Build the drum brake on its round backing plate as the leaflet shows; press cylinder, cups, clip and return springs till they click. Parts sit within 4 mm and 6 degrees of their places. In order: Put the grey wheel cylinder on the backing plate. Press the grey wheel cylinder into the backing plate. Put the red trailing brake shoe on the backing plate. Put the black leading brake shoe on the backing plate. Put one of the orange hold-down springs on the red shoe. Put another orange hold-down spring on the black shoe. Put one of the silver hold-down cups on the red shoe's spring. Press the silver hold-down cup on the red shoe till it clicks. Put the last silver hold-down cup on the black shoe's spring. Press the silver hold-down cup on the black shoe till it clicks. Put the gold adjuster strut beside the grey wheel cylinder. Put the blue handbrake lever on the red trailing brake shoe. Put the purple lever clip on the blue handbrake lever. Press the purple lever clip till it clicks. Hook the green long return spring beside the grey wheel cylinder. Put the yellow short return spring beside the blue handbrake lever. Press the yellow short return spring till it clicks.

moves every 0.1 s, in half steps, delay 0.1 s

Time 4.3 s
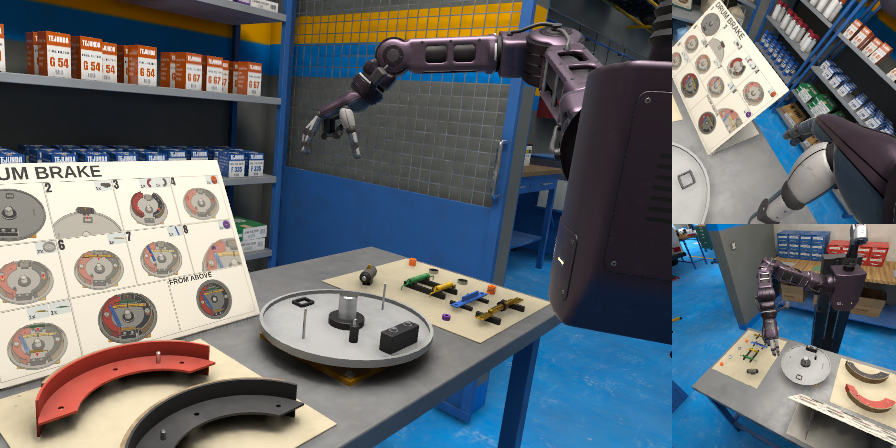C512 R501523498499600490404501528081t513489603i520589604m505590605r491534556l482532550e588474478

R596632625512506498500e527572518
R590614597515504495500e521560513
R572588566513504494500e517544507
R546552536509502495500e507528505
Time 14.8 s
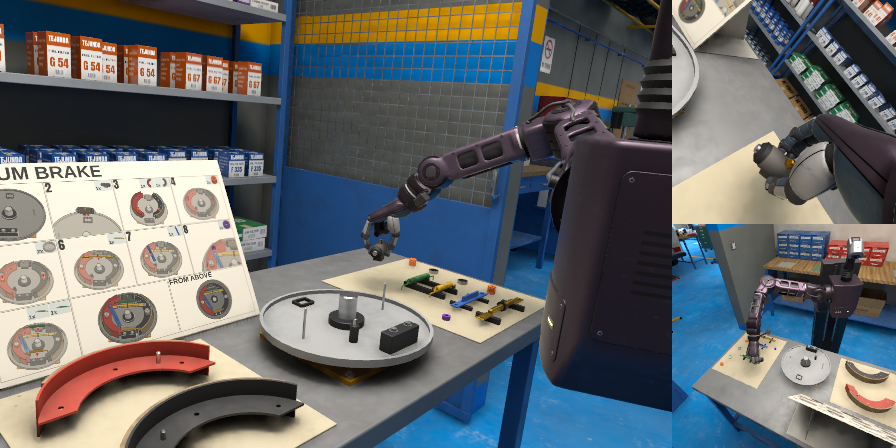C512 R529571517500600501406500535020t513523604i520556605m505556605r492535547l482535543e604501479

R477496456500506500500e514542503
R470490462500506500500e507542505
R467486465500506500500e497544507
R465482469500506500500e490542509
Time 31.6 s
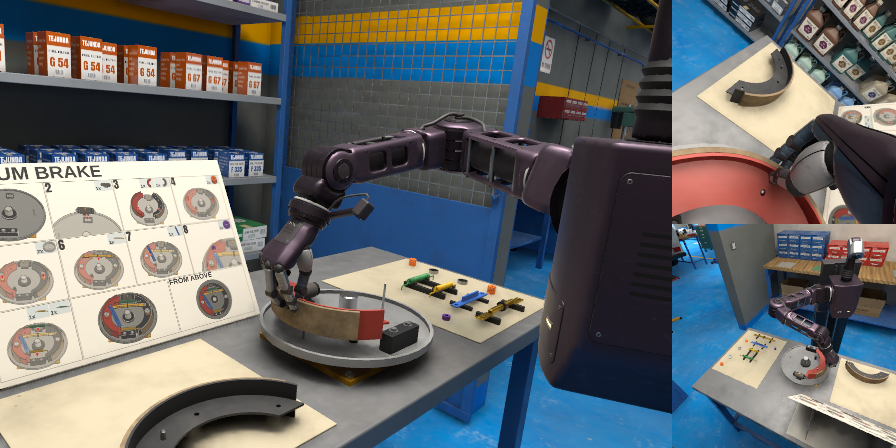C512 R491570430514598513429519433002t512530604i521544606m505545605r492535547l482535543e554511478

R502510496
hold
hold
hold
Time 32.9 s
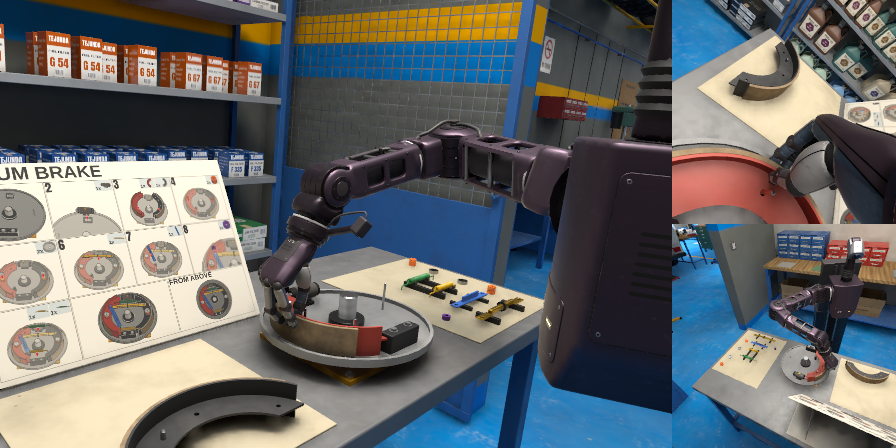C512 R491576430514598513429519433002t512530604i521544606m505545605r492536547l482535543e553514478

R502496496
hold
hold
R500496496
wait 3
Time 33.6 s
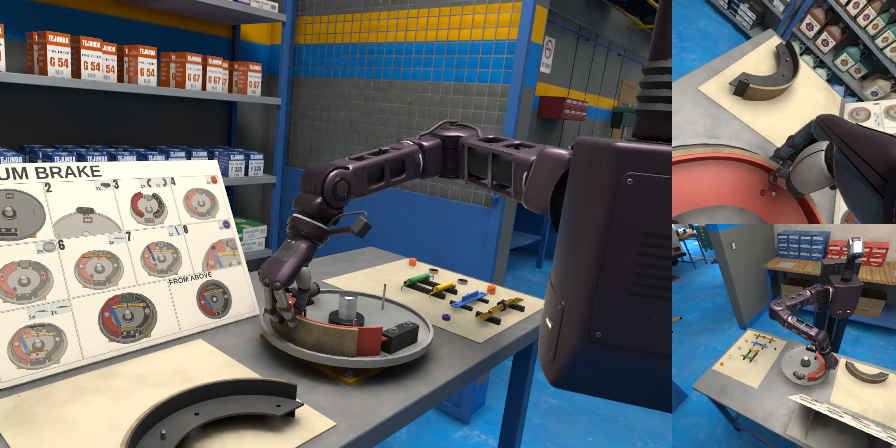C512 R491576430514598513429519433002t512530604i521544606m505545605r492536547l482535543e553514478

R502498496t506532484i494482492m499486492
Rt502512496i498494498m500495498
Rt500499500i500501500m500501500
Rt500497500i501506501m500503500
Rt500496500i501507501m500505500
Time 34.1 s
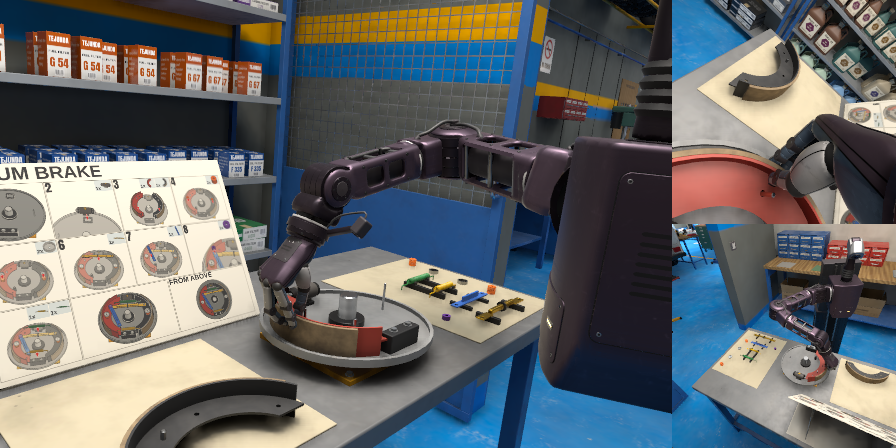C512 R491576429514598513429519433004t512528605i521544606m505546605r492536547l482535543e553514478

Rt501496499i500508499m500507500r500500503l500499501
Rt501498499i499509498m500505500r500499503l500498505
Rt501501500i499506498r500498506l500499503
Rt500498500i500506499m500503500
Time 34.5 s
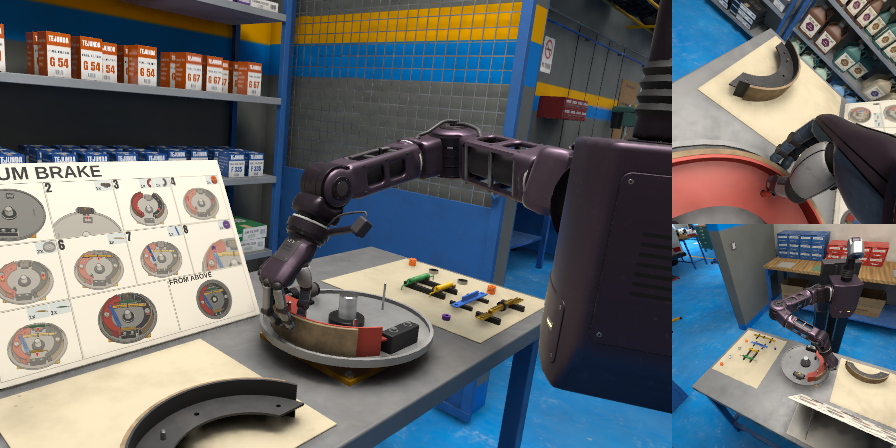C512 R491576429515598513429520433014t512524604i520550606m505552605r492536549l482534545e553514478

R499498497t500498500i500503500r499500503l500500501
R498494495r500500502
R502476496r500500502e503482499
R500458494499504502500t500498500i500502500m500502500l501500501
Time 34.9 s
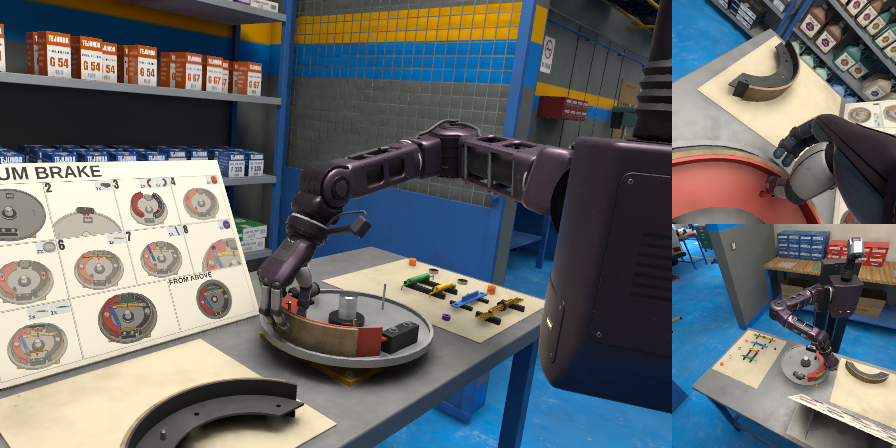C512 R491576429515598513429520433020t512523604i520555605m505555605r491534554l481533547e552513478

R485452472499524502500l501500501
R466460445500546500500l500500501
R455478430500564500500l500500501
R456496428502570501500l500500501
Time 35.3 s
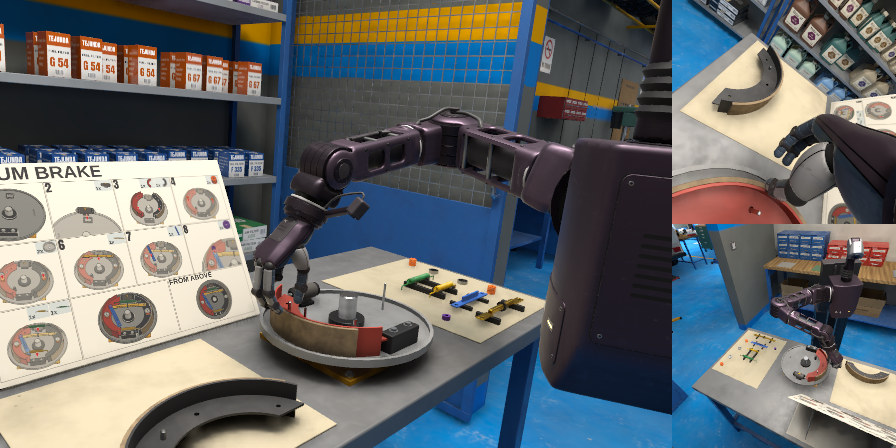C512 R488567424516598510419519445023t512521604i520557605m505557605r492534555l482533548e549508475

R459504431499574502500l500500501
R461506437499574502500
R462504439499574502500l500500501
R463506437499574502500e428474421
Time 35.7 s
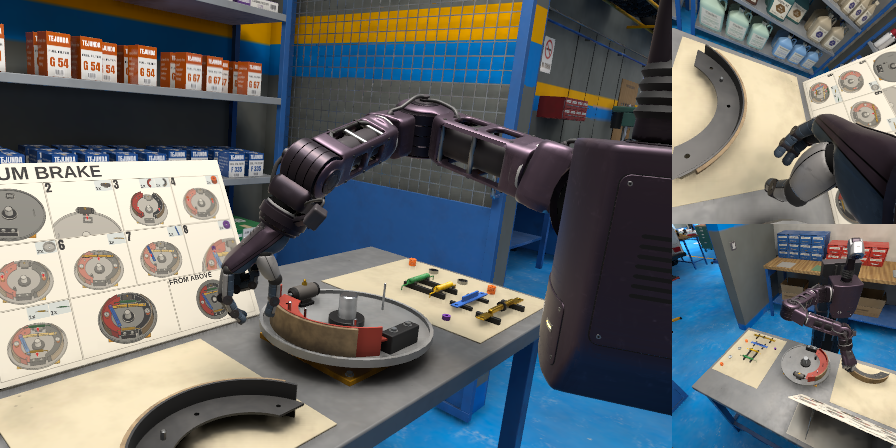C512 R479568410519598502402519491024t512521604i520557605m505557605r492534555l482533549e534505465

R462506435501574503500e428456400
R461506432502574501500e433448382
R459506430502568501500e441462379
R462508435501558503500e453478386
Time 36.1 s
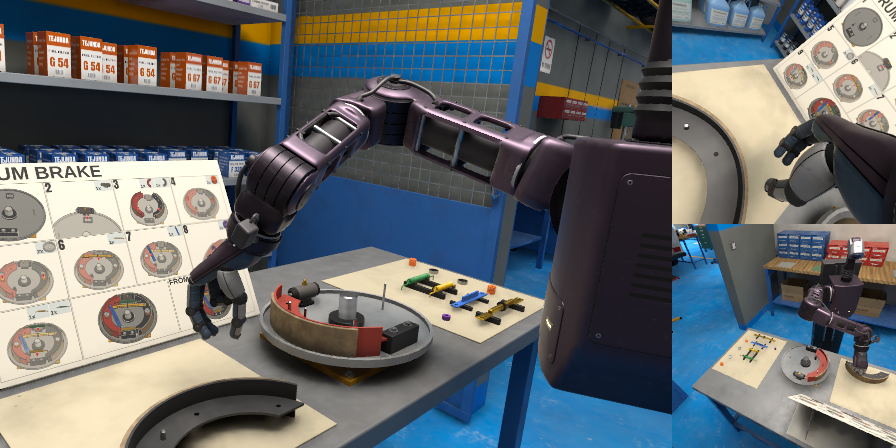C512 R471569397517598492411519541024t512521604i520557605m505557605r492534555l482533550e519498445

R474516453499538502500e471488417
R488520476499520502500
R497514492500508500500
hold
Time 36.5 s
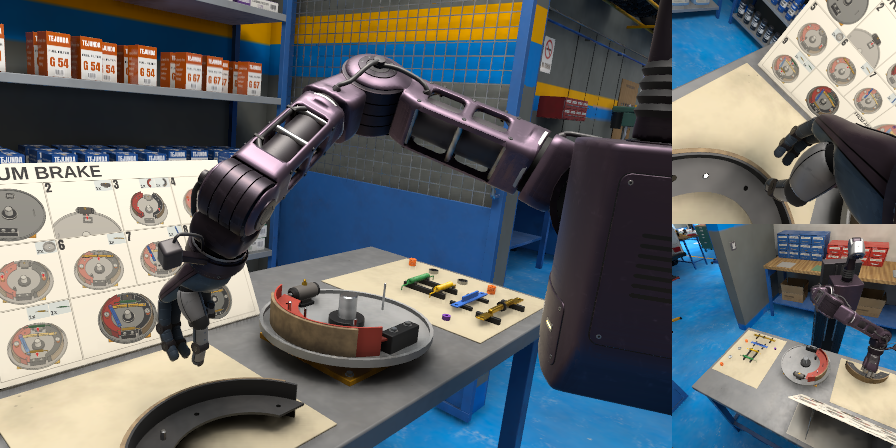C512 R465572387514598488426518565024t512521604i520557605m505557605r492534555l482533550e512495428

hold
hold
R501512498
R501528498
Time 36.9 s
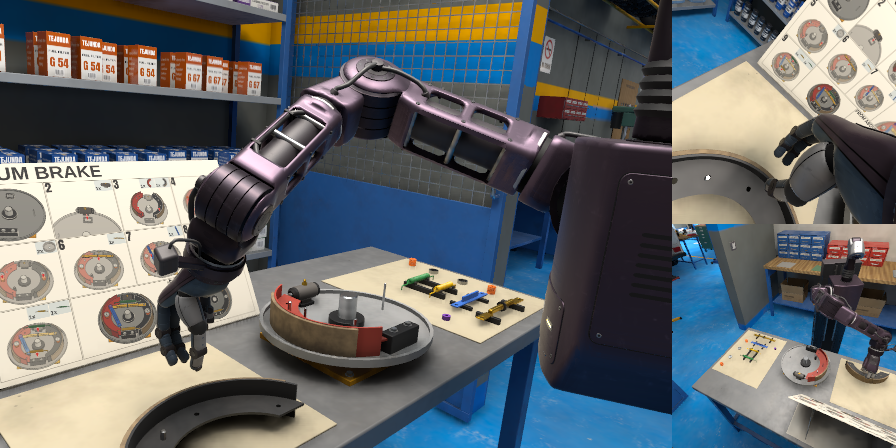C512 R465573387514598488427518566024t512521604i520557605m505557605r492534555l482533550e512496427

R501542498
R501544498t500504500i500497500m500495500
R503538499
R503526499t500504500i500497500m500495500
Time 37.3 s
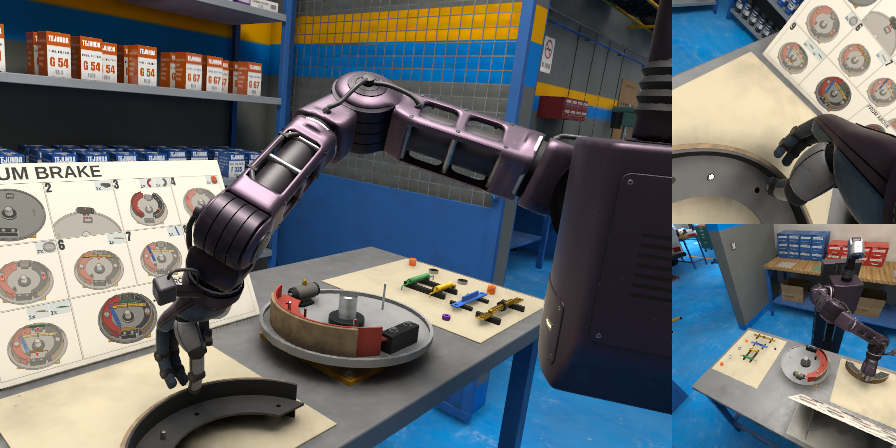C512 R465581387514598488427518566020t512523604i520556605m505555605r492534555l482533550e510501427

R501514498t500504500i500497500m500495500
R501506498i500497500m500495500
Rt500503500i500496500m500495500
Rt500504500i500496500m500495500
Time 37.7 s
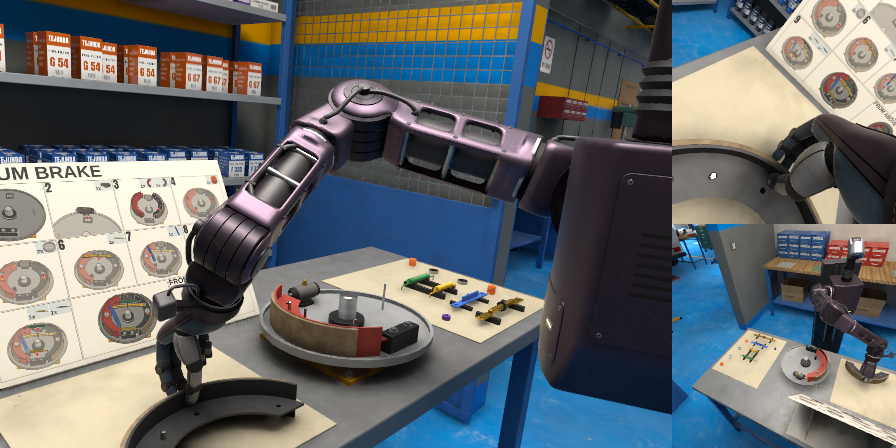C512 R465584387514598488427518566011t513527604i520552605m505549605r492534555l482533550e509503426

Ri500496500m500500499
Rt500504500i500496500
Rt500499500i500496500m500501499
Rt500501500i500499500
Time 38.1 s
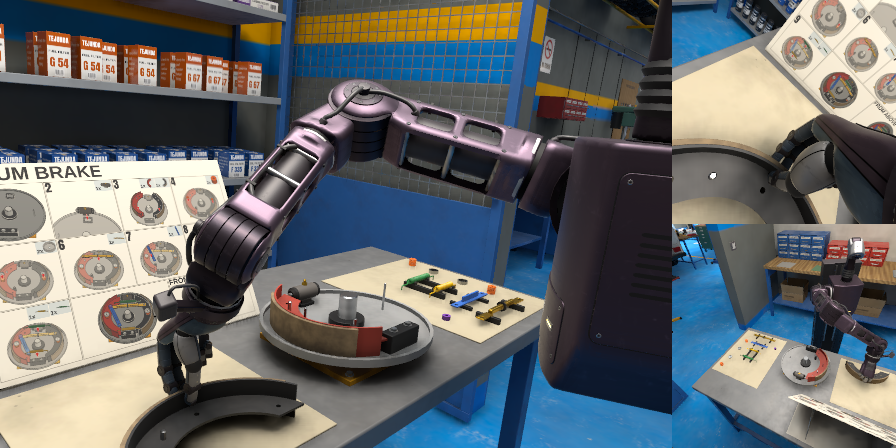C512 R465584388514598488427518566006t513530605i520548605m505549605r492534555l482533550e509503426

Rt502516494i498494497m500492497r500500499l501500499
Rt504530485i497487494m499486493r500500497l501500498
Rt506538476i496481490m498481489
R501484498l500500498
R501462498r500500498l500500498
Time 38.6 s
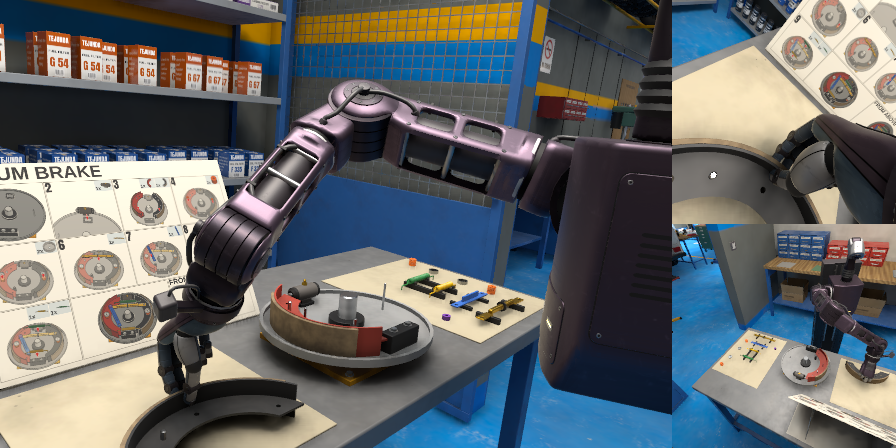C512 R465584387514598488427518566002t512532604i520547605m505547604r492534553l482533548e509503426

R501428498499500502500r500500498e515452506
R503396499m498481488r500500498l501500498e522434509
R503380497e527428507
R503382497r500500498l500500498e532422496
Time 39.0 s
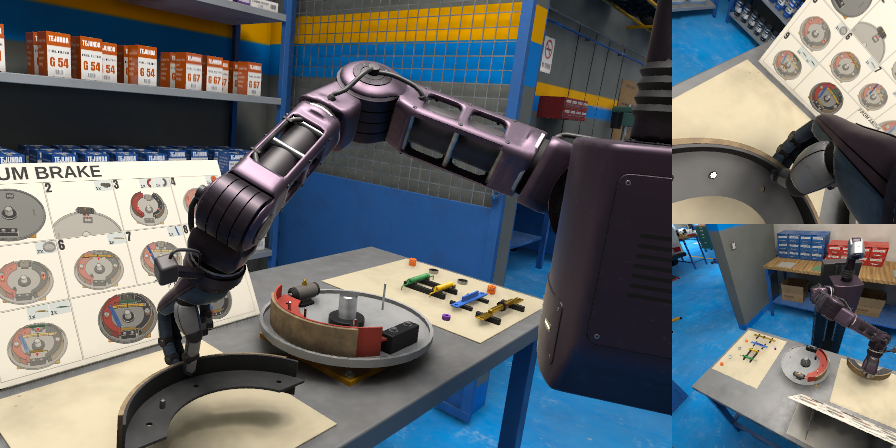C512 R465572388513598488427517566002t512532604i519547605m506547605r492534551l482533546e512495428

R501410498e525438491
R501452498e513470494
R501486498r500501498l500501499e503494499
Re501498498
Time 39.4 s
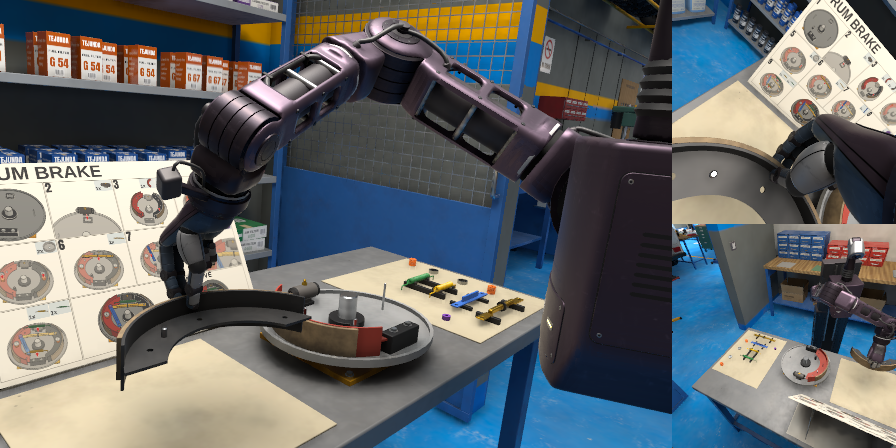C512 R465555387513598488427518566002t512532604i519547605m505547605r492534549l482533544e517483427

hold
hold
hold
Rt506536477i497482491r499501499l500501499
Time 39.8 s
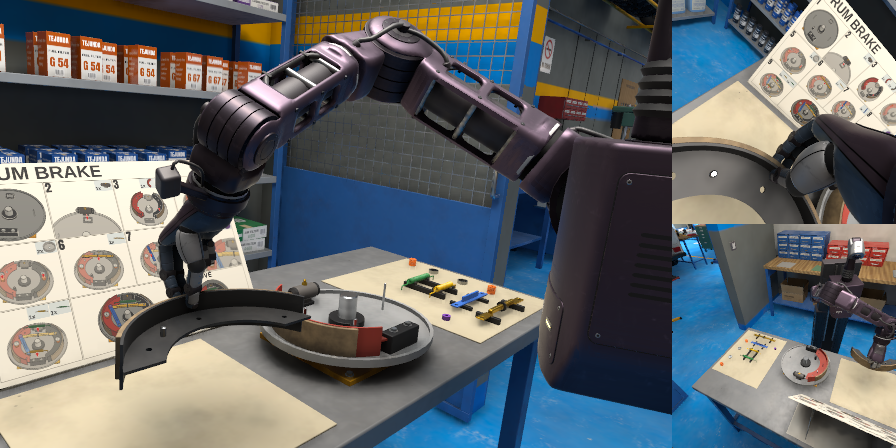C512 R465555387513598488427518566002t512532604i519547605m505547605r492535548l482534543e517483427

hold
R502498501
hold
hold
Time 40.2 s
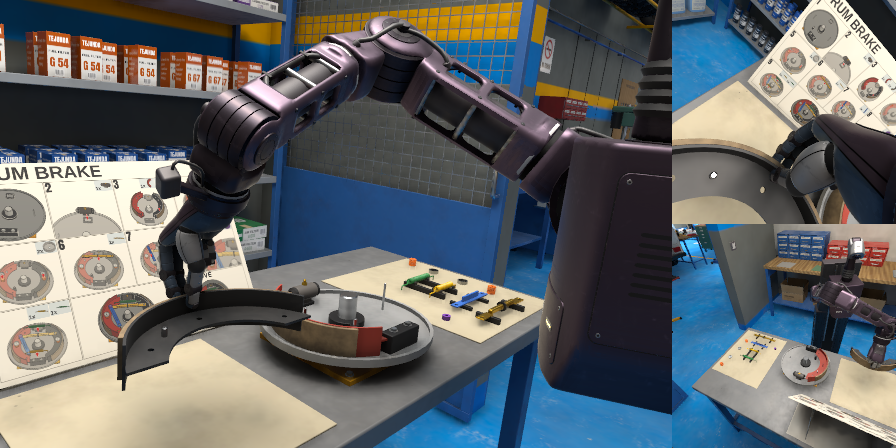C512 R465555387513598488427518566002t512532604i519546605m505547605r491535547l482535543e517483427

hold
B500500497
B500501489
B500503478
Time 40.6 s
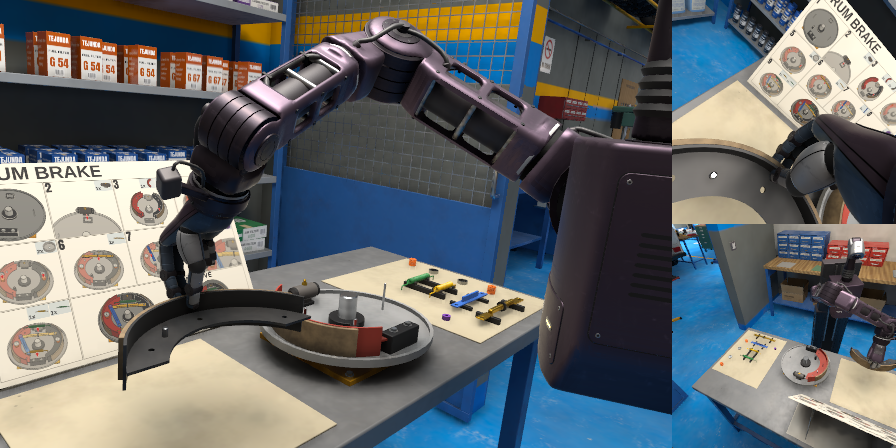C512 R465555388513598488427518566002t512532604i519546605m505547605r491536547l482535543e517483427

B500504465
B500505454
B500507444
B500508435
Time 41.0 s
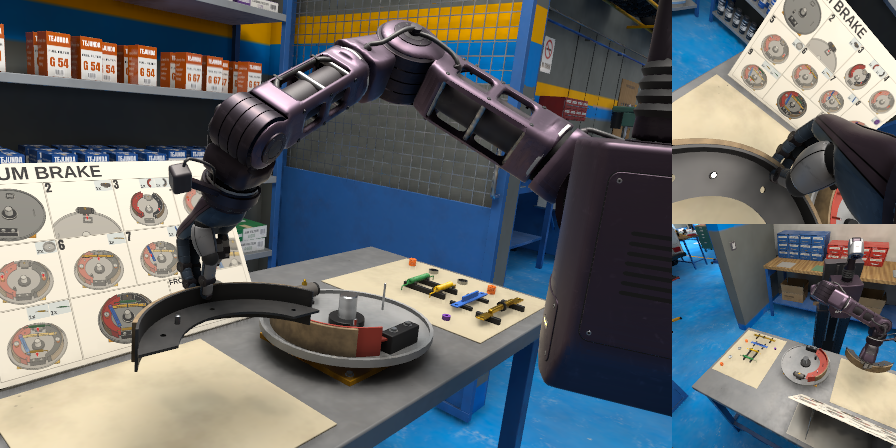C512 R467555398512598487433518573002t512532604i519546605m505547605r491536547l482535543e523483432

B500508429
B500509423
B500509422
B500509420
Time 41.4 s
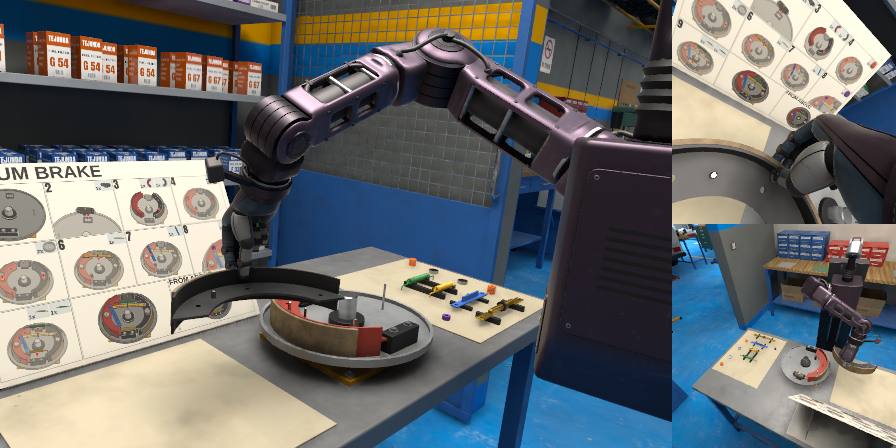C512 R476555418509598485450518585002t512532604i519546605m505547605r491536547l482535543e537483440

R502496496 B500509421
B500509424
B500508429
Ri497483492m499480487r500501500 B499508434
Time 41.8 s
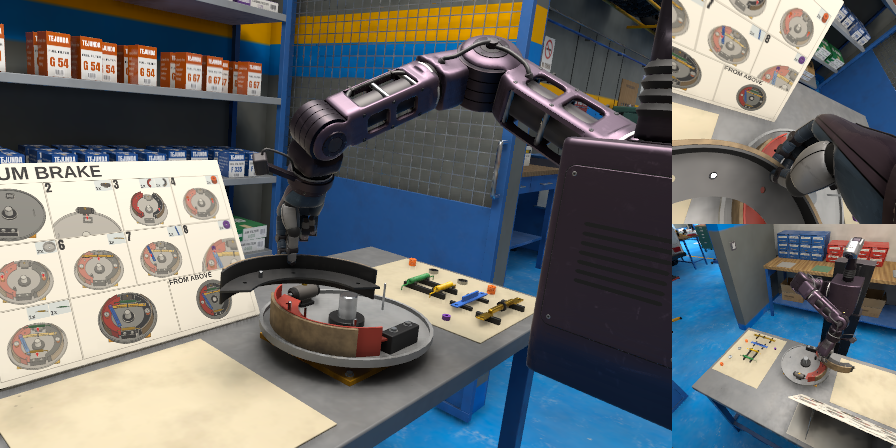C512 R490555439505598483470518594002t512532604i519546605m505547605r491536547l482535543e555483446

B499507443
B500506453
B500504464
B500503475
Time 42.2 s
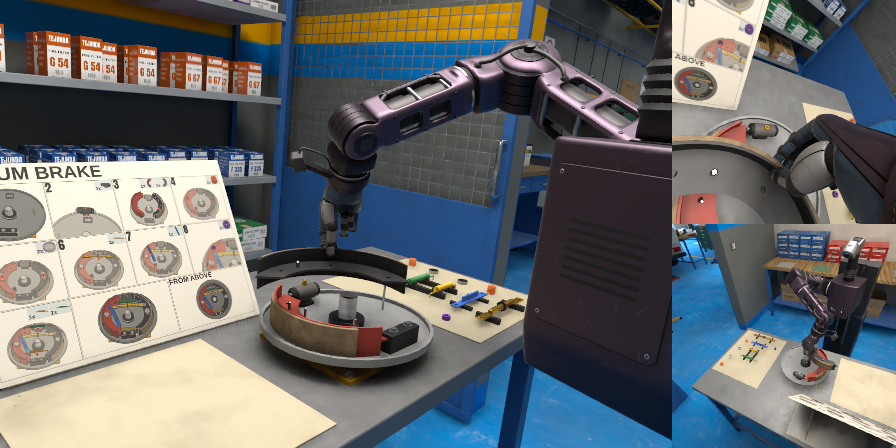C512 R504555451502598482487518598002t512532604i518547605m504547605r491536547l482535543e569483448

B500501488
hold
hold
R512498507500508500500
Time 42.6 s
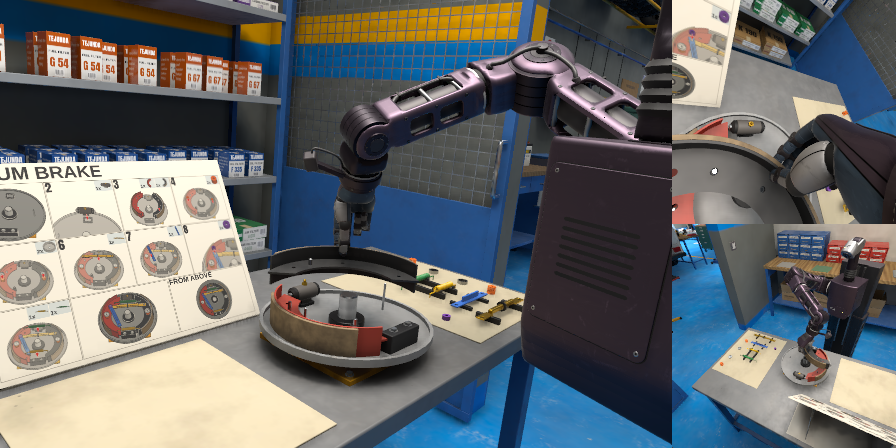C512 R508555455501598482491518598002t512532604i518547605m504547605r491536547l482535543e573483448

R527500519500516500500t505536478i498482491
R540502534500532500500
R551504540498546499500e522496509
R554504541498554499500t505536477i497484492e515486500
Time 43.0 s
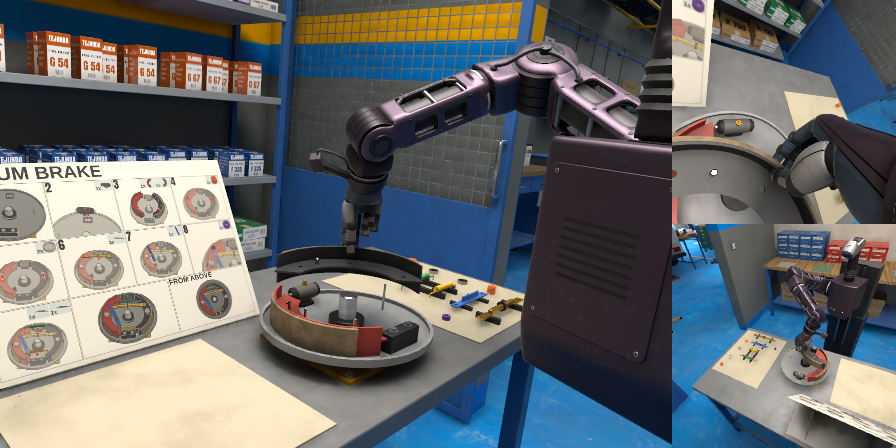C512 R512556459499598483503517598002t512532604i520546605m505547605r491536547l482535543e575483449

R551504540500554500500e512486496
R550502542500556500500e512494503
R550506542498556499500i500482490
R549518539498552499500
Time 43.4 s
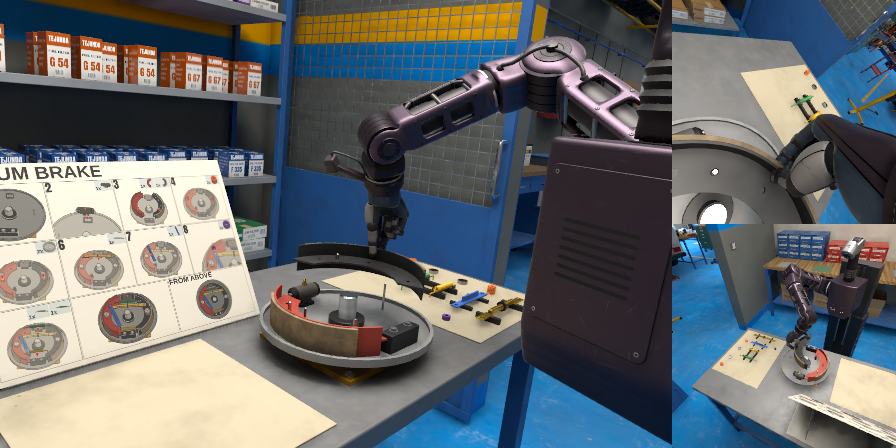C512 R523558467492598484539518590002t511532604i515546604m504546604r491536547l482535543e579482450

R541530532500542500500
R526534517500526500500i498485493
R509530504i497487494
R499518497i498485493
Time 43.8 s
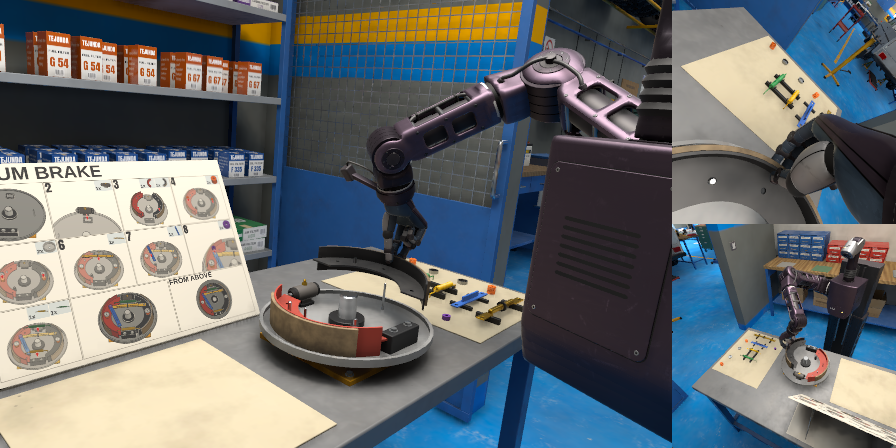C512 R531563475488598486564519574002t511531604i518545604m505547605r491536547l482535543e581485453

Ri500482491
R500496496i497484492
Ri496487494
hold
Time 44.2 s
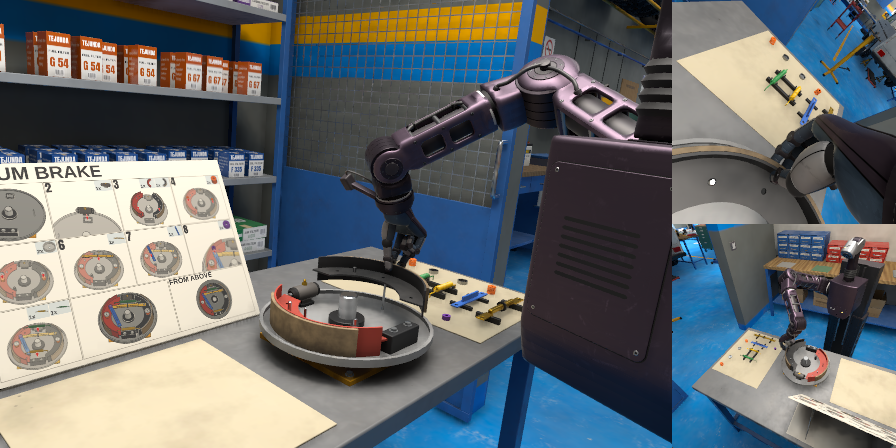C512 R531566475488598486565518574002t511531604i520545604m505547604r491536547l482535543e580487453

hold
Ri498485493
R499494497
hold
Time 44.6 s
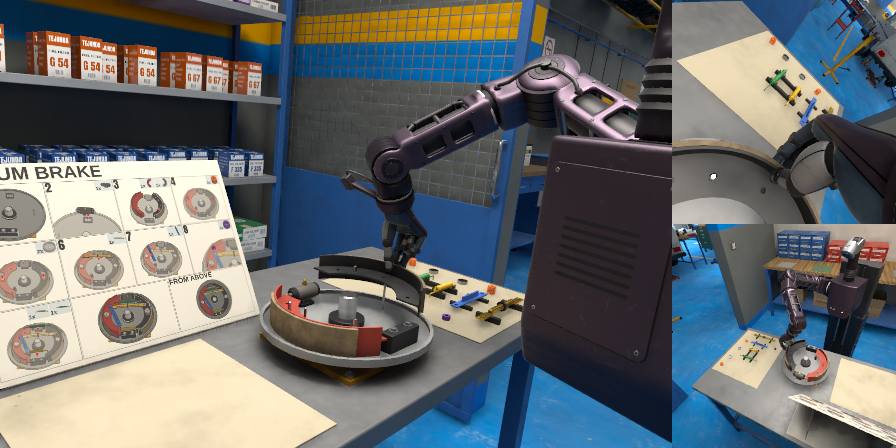C512 R531566475488598486565519574002t511532604i518546605m504547604r491536547l482535543e580487453

Ri499484492
hold
hold
R506496500499500502500
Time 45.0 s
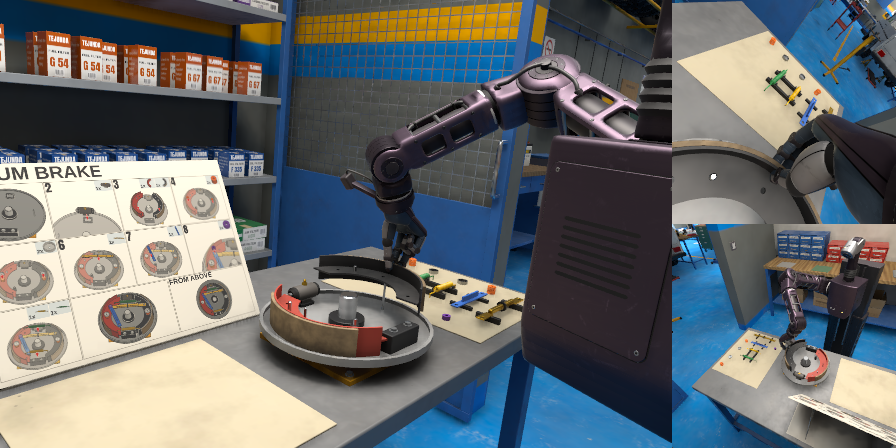C512 R531566475488598486565519574002t511532604i518546605m504546604r491536547l482535543e580487453

R511500505497500503500i498485493
R509502504497500503500
R504506502
R499510497t505536477i500482491
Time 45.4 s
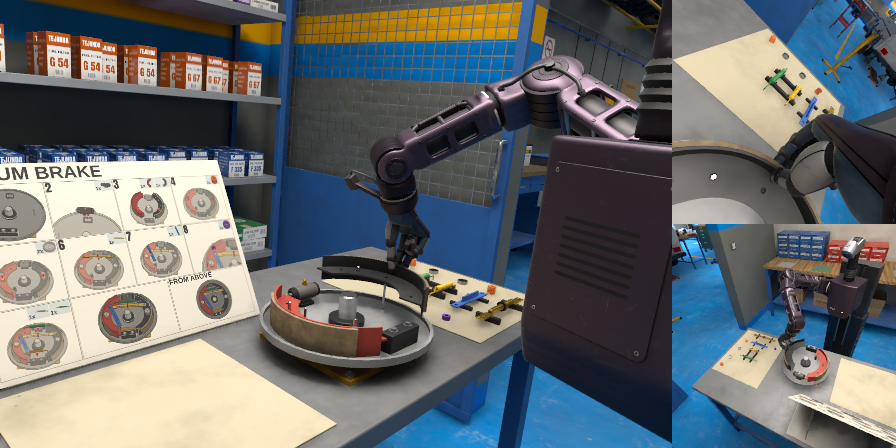C512 R532567476487598485564520574002t511532604i516546605m504546604r491536547l482535543e582487454

R497516497
R500520496
R502520496i498485493e493508501
R502510496i498487494m499480487
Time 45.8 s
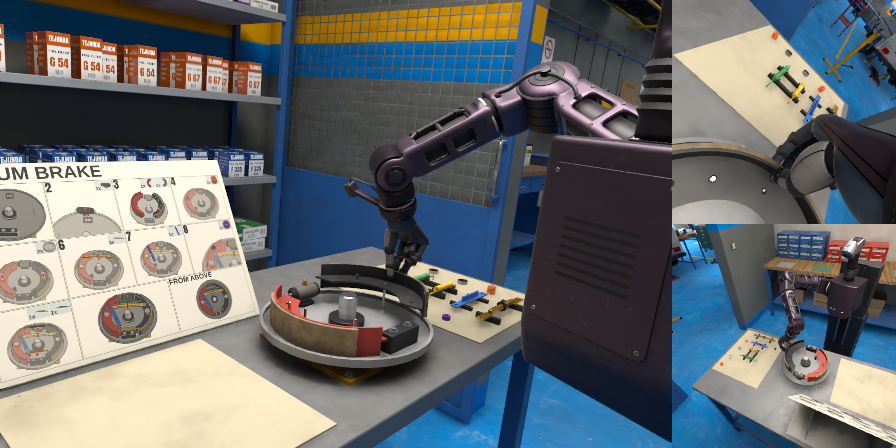C512 R532570476487598485564520574002t511531604i519545605m505546604r491536547l482535543e581490455

R499500497
Ri497488494
Rt505537477i496491496m499480486
hold
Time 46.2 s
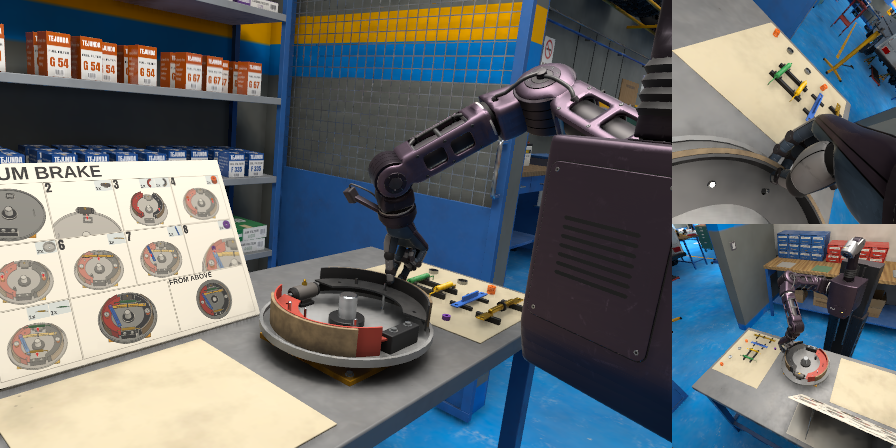C512 R532572476487598485564520574002t511531604i523544604m505547605r491536547l482535543e580490455

R502496496498506499500
R502498496497518497500i496489495
R501504498495520496500
R499514497497512497500
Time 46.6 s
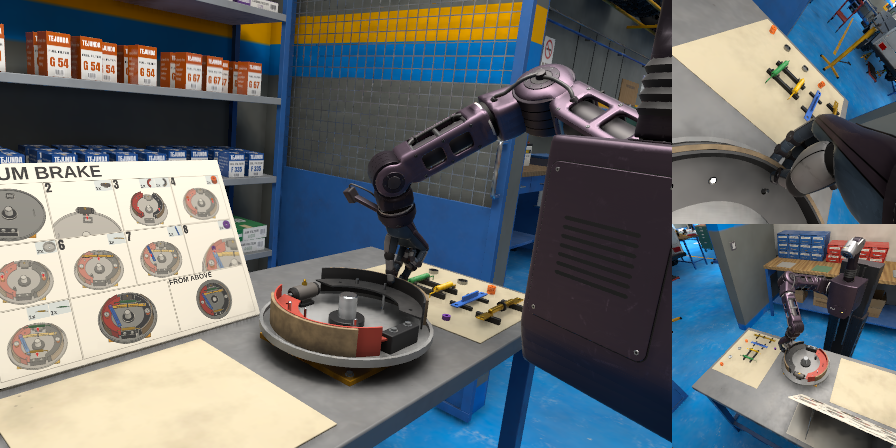C512 R532572476487598484568520570002t511532604i521545605m504547605r491536547l482535543e580491455

R499516497500504500500
hold
Rt506536477i496488494
hold
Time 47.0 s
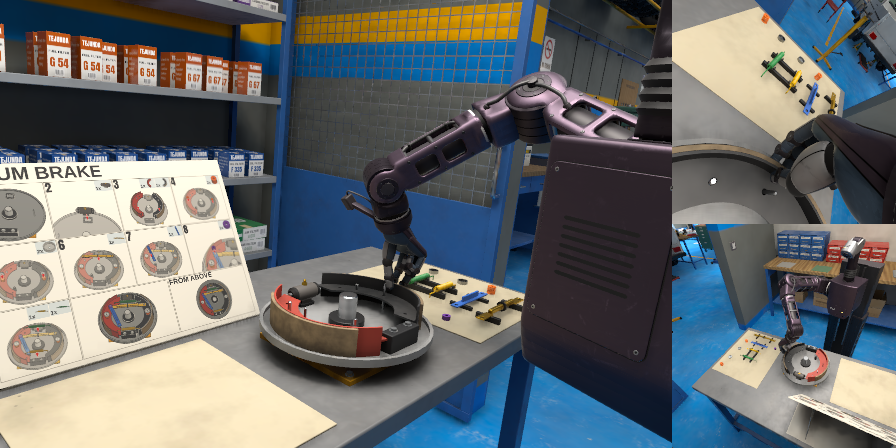C512 R532576476487598484572520566002t511532604i521546605m504547604r491536547l482535543e578493455

hold
R499490497i497486493
R499484497
R499480497i496488494
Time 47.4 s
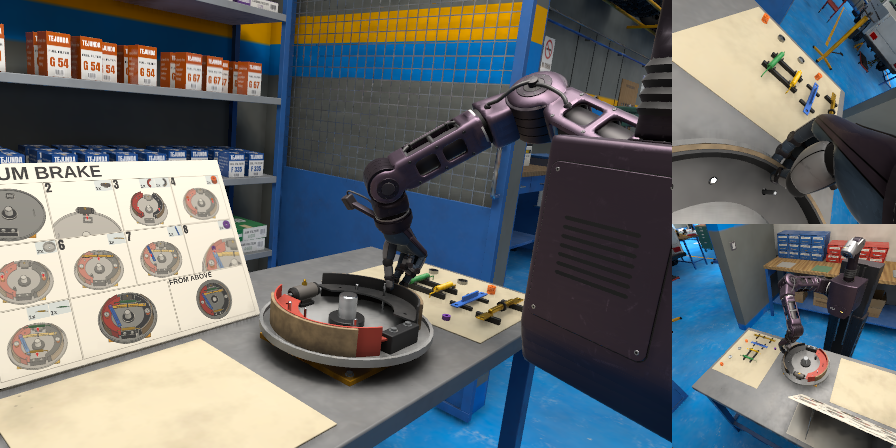C512 R532575476487598484572520566002t511532604i521546604m504547604r491536547l482535543e578493455

R502482496t507537477i494491496
R501486498
Rt507536477i497486493
R499494497
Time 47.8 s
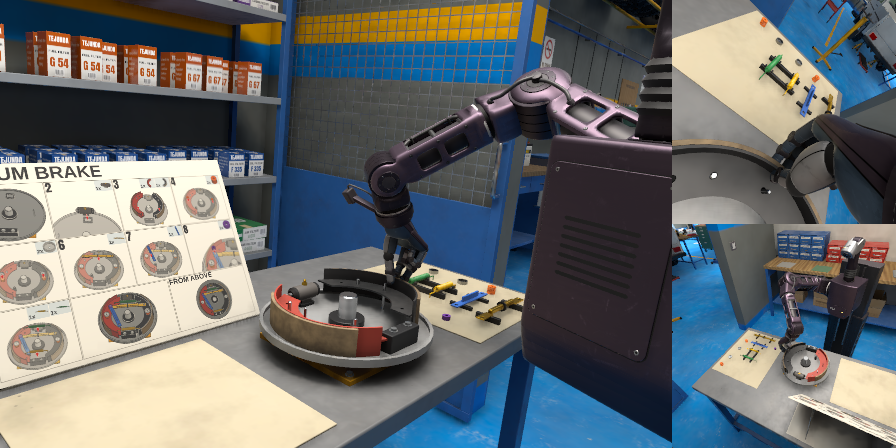C512 R532573476487598484572520566002t512532604i519547605m504547604r491536547l482535543e579492455

hold
Ri496487494
R500496496503494503500
R500498496510484508500
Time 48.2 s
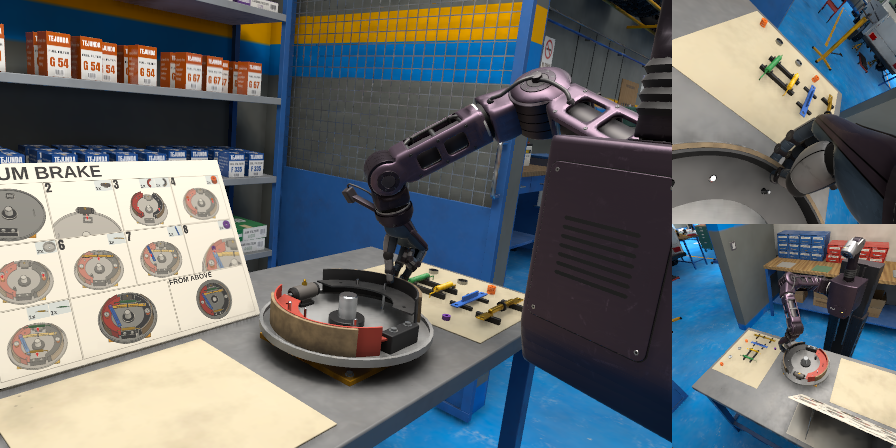C512 R532572476487598484572520566002t512532604i522546604m504547604r491536547l482535543e579491455

R502496496511482511500
hold
hold
hold
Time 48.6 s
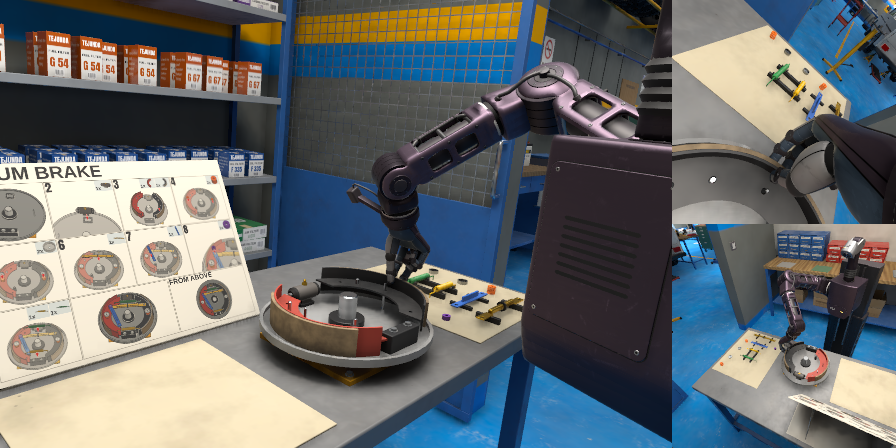C512 R533572475483598489565520573002t512532604i522545604m504547604r491536547l482535543e581489455

R497496497498504499500
R499500497498506499500
R499508497498506499500
R502516496e488506497
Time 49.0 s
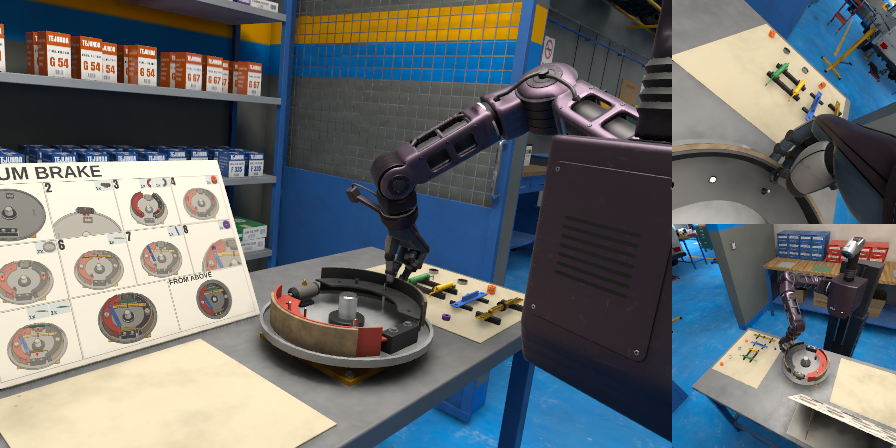C512 R532573476484598488567520572002t512532604i522545604m504547604r491536547l482535543e581490455

R500512496e490506498
hold
hold
hold
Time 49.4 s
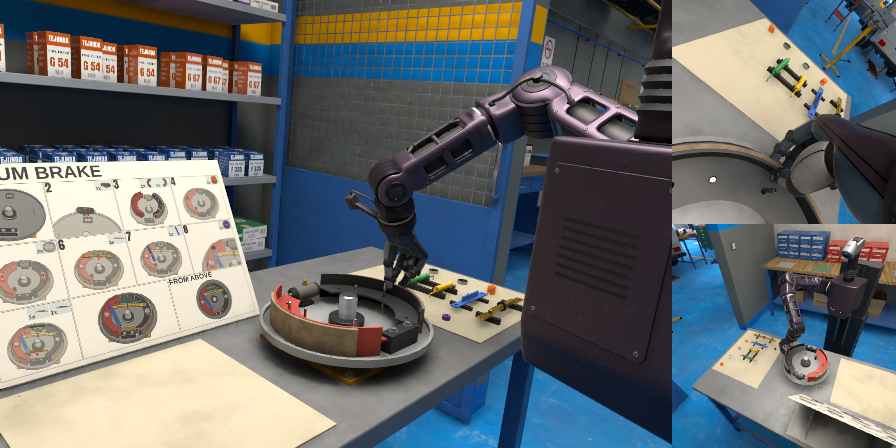C512 R532576475484598488568520571002t512532604i522545604m504547604r491536547l482535543e579491455

R501496498t508537477i494487494
hold
R501496498i496485493
R501496498i499483492
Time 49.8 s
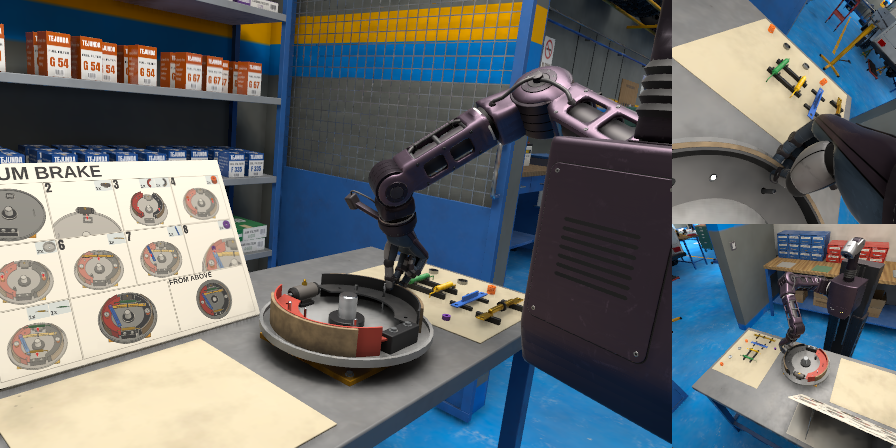C512 R532576476484598488568520571002t512532604i517546605m504547604r491536547l482535543e580491455

hold
hold
Rt506537477i497486493m499480486
hold
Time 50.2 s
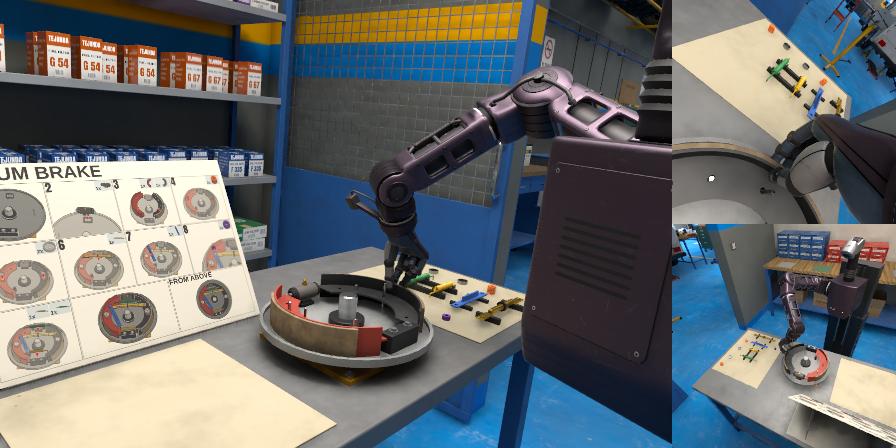C512 R532576476484598488567520571002t513531604i521545604m504546604r491536547l482535543e580491455

R499500497500500500500t502521491i499493497m500489494
Rt501500500i502499500m499500500
Rt500498500i503501500m499502500
R499498497500500500500t500496500i501504500m498504500
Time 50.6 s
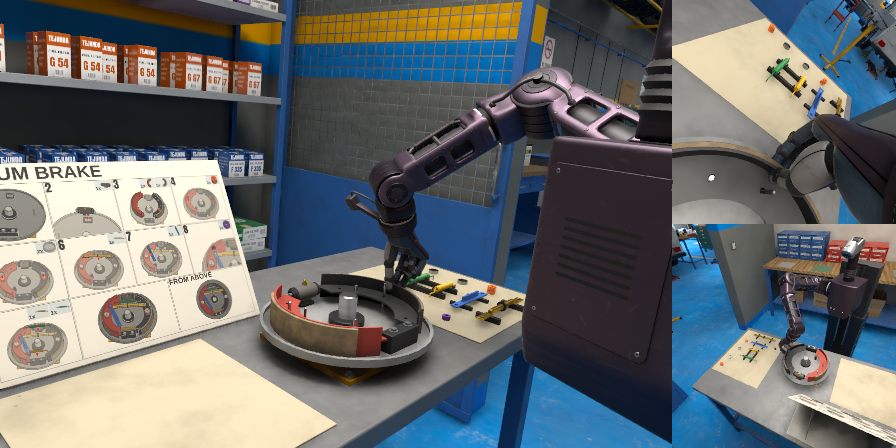C512 R533576476484598488567520571003t513530604i520546605m506547604r491536547l482535543e579491455

Ri501504500m499504500
Rt500497500m500503500
Ri500502500r500500501l500499501
Rr500497503l500498504
